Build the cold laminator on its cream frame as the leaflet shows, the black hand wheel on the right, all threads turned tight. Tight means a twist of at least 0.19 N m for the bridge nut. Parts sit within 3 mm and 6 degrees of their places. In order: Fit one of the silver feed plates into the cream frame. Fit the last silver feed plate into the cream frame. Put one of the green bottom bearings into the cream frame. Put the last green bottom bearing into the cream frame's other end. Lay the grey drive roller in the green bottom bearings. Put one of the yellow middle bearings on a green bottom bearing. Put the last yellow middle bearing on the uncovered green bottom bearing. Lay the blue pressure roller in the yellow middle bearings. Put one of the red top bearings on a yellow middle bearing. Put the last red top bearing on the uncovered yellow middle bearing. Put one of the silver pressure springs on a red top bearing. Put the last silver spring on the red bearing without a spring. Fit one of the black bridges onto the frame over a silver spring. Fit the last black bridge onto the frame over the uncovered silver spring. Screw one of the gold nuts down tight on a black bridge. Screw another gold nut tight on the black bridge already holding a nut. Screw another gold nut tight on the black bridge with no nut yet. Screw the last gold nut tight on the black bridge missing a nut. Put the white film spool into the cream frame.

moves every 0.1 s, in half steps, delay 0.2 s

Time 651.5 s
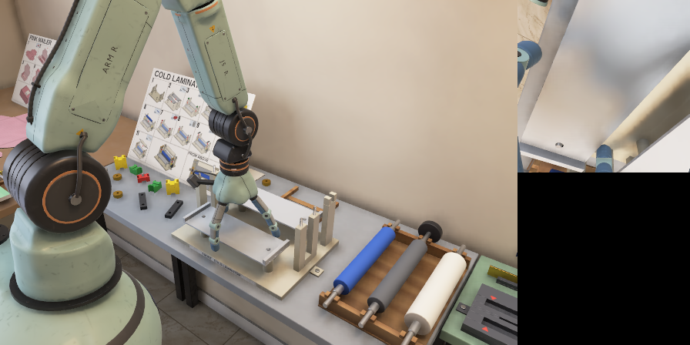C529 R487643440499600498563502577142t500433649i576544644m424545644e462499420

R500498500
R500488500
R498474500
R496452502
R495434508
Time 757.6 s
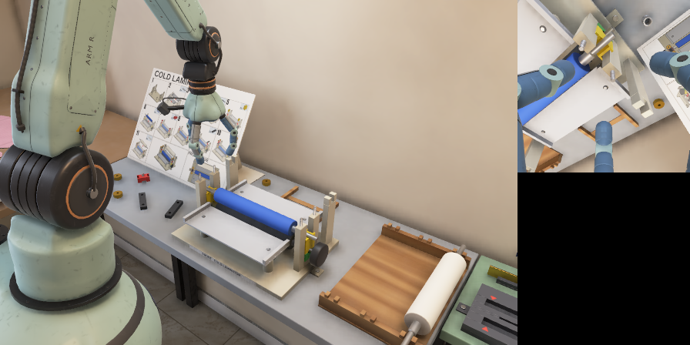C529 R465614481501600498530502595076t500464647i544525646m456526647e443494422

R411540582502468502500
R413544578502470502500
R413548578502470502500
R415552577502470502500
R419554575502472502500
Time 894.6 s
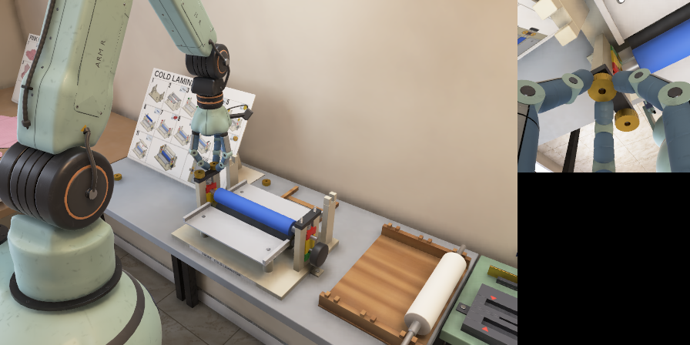C529 R473622479500600499487499401020t500481647i515510647m485509647e449496425

R500500500500386500500t500495500i506502500m495503500
R500500500500384502500t500497499i505502500
R500500500500384502500i502501500
R500500500500384500500
R500500500500382500500m499500500
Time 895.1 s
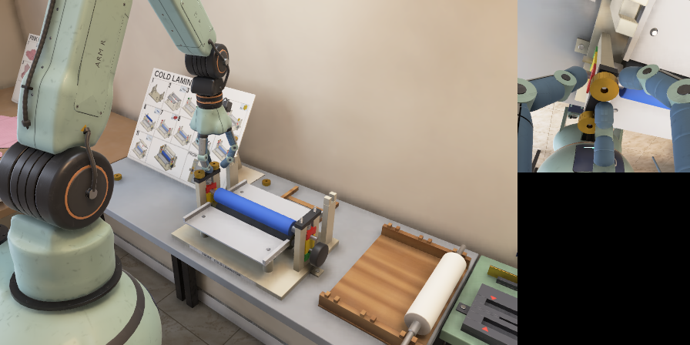C529 R472622479499600499578500437032t500475647i521512647m480512646e448496425

R500500500500380502500
R500500500500382502500
R500500500500382500500
R500500500500384500500
R500500500500382502500
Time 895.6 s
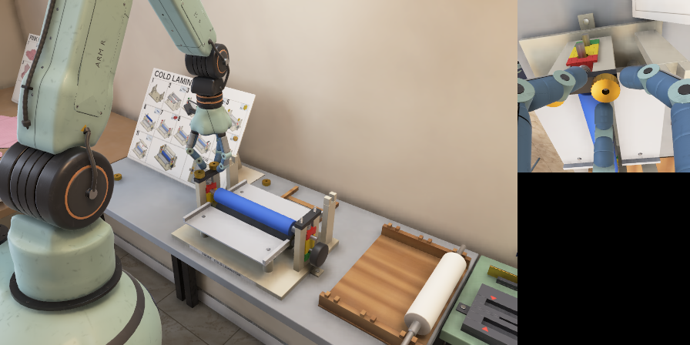C529 R472622479500600499591501543033t500475646i521512647m479512646e448496425

R500500500500382502500
R500500500500382500500
R500500500500382500500
R500500500500382500500
R500500500500382500500
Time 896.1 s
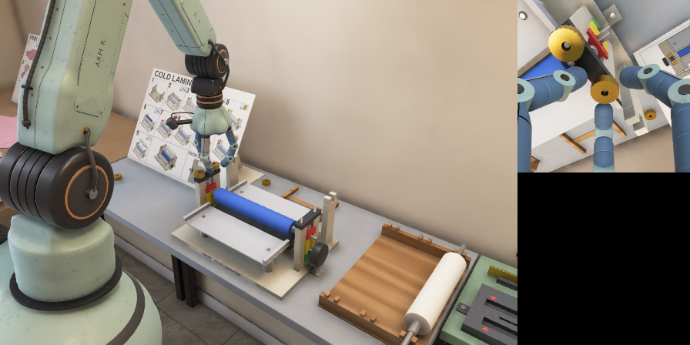C529 R472622479500600499502501600033t500475646i521512647m479512646e448496425

R500500500500382500500
R500500500500382502500
R500500500500382502500
R500500500500382500500
R500500500500384500500
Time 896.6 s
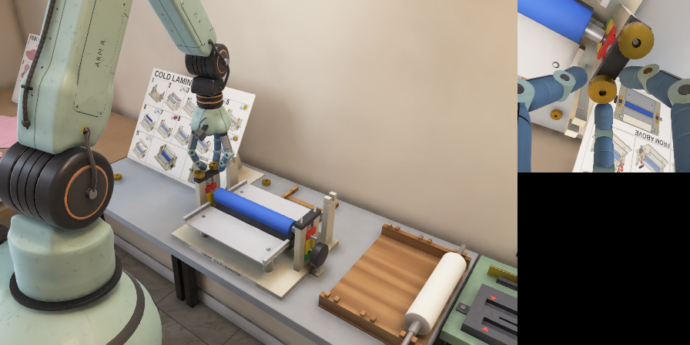C529 R472622479499600499407499536033t500475646i521512647m479512646e448496425

R500500500500382500500
R500500500500380500500
R500500500500382500500
R500500500500392500500
R500500500500430500500
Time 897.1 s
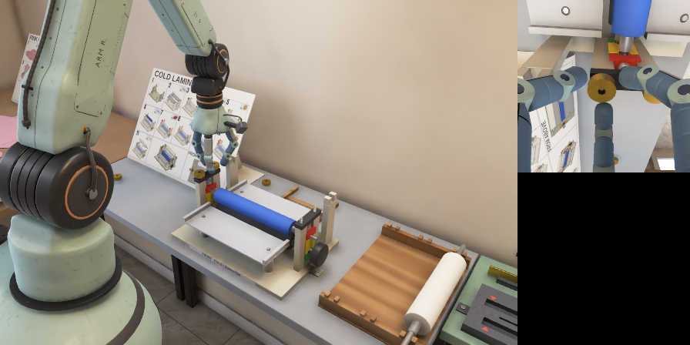C529 R472622479500600498427499432032t500475646i521512647m479512646e448496425

hold
hold
hold
R500500500500502500500t500504500i496498500m504498500
R500500500500506500500
R500500500500508500500t500504500i496497500m504498500
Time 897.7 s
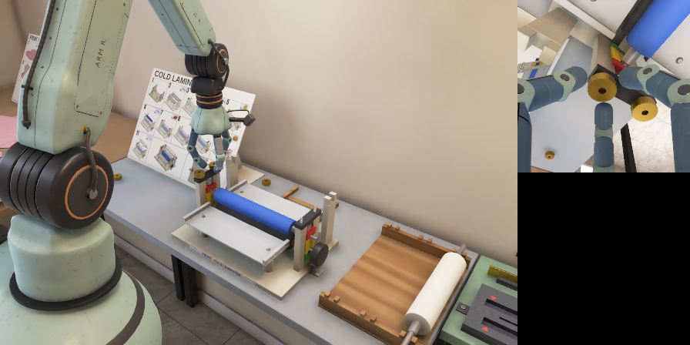C529 R472622479500600498441499419032t500475646i521512647m479512646e448496425

R500500500500508500500t500504500i496497500m504497500
R500500500500506500500t500504500i496497500m504497500
R500500500500514500500t500499500i499500500m504497500
R500502500500554500500t500503499i496498498m503498499
R500502500500594500500t500509496i489494494m510494494
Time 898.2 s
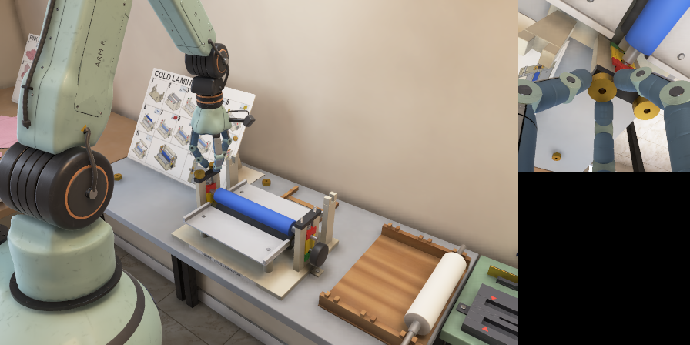C529 R472622479500600498436499423021t500480647i516509647m484509647e448496425

R500500500500612500500t500514494i483491491m515490491
R502500500500618500500t500516493i481490489m517488489
R502500500500616498500t500515493i482490490
R500500500500618498500i483489490m516487489
R500498500500618500500m516486489
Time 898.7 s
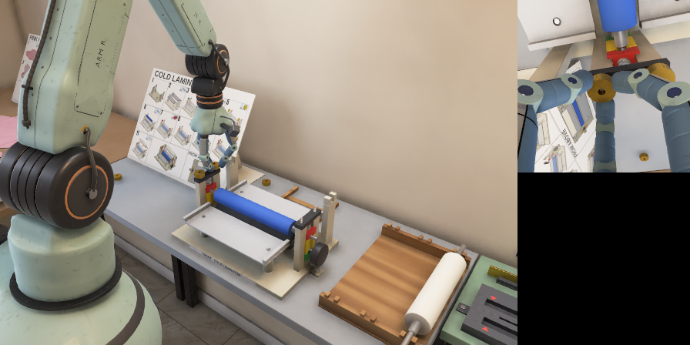C529 R472622479499600499400499505017t500482646i513509646m487510646e448496425

R502498498500618500500
R502500498500616500500
R500500498500616500500
R500500496498618500500
R500500496498618500500
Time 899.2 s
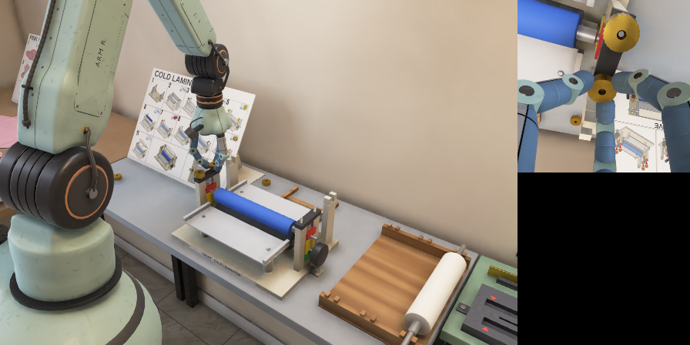C529 R472622480500600499459500591017t500482646i513508646m487510646e448496425

R500500496500618500500
R500498496500620500500m516485488
R500498496498618500500
R498500496498618500500
R498500496500616498500
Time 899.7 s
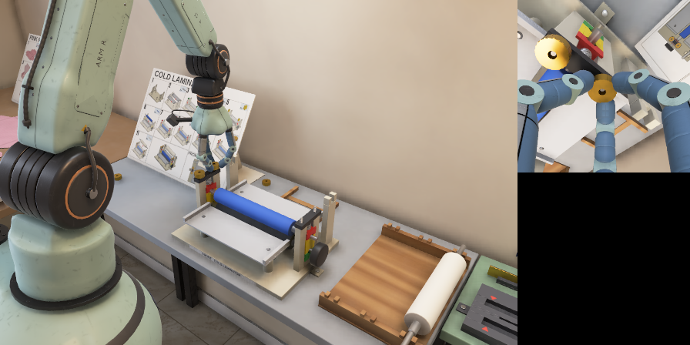C529 R473622480499600499564501577017t500482646i513509646m487510646e449497425

R498498496500616498500i484488489m515484489
R496498496500618500500
R496500498500616500500
R496500498500616500500
R496498498500618500500
